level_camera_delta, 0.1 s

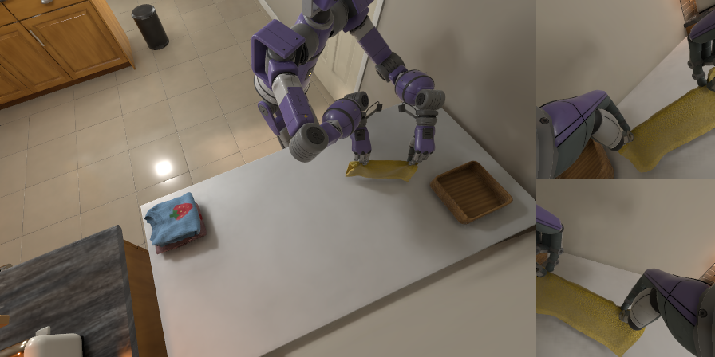R 287 886 531, 16 96 -22, -5 -21 -98, 0, tips 14 40 123, 16 56 125, 6 45 63, -10 43 56. L 456 885 520, -7 98 -21, 6 21 98, 0, tips 16 -40 123, 16 -56 124, 7 -45 62, -10 -43 56. Base. Camera 1833, -8 88 47, 100 9 0

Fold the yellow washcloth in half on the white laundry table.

R500500500t506532483i507467481m500500500r500500500 L500500500t503468483i507532481m500500500r500501500 B500500500
